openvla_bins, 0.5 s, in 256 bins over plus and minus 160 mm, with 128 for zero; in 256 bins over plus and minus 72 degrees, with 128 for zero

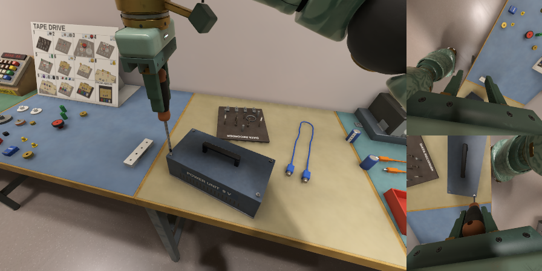R -79 -68 326, -1 73 68, -14 67 -73, 33. L -360 -65 262, 0 73 68, 0 -68 73, 50. Base. Head 0 43. Camera 1255, 0 -73 -68

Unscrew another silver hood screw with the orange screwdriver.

129 128 128 128 137 136 1 128 128 128 128 128 128 117 128 128 128 128 128
